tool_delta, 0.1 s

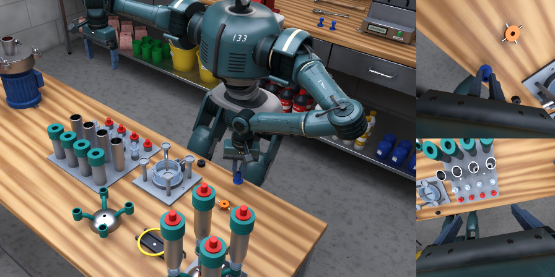R -332 630 1233, 0 100 0, -81 0 59, 110. L 136 889 972, 0 100 0, -100 0 9, 17. Base. Camera 949, 2 61 79, 100 -4 0

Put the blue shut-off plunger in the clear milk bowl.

R500500500 L500529464500499490484
